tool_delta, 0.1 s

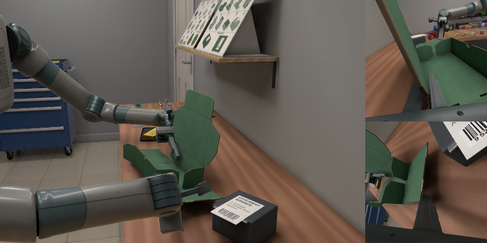R -22 473 805, 8 60 80, 13 79 -60, 0. L -10 451 1140, 22 30 -93, -97 -3 -24, 14. Base. Camera 1298, 0 27 96, 100 1 0

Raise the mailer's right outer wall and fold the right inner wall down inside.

R501505497500500500500 L504503499492500502487 B500500500
